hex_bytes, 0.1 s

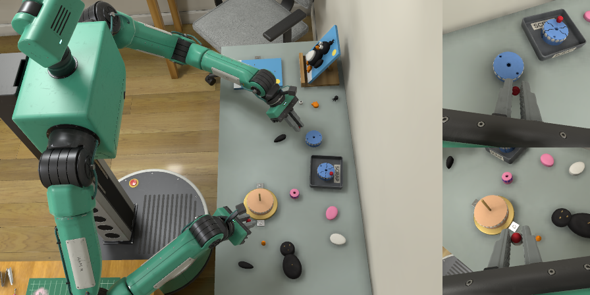R -73 1380 550, 51 75 42, 64 0 -77, 17. L 107 1454 926, 55 72 -42, -61 0 -79, 12. Base. Camera 1521, -10 86 51, 99 11 0

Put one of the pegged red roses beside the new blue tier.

800800800800800800FFF822802825800800800E80800800800
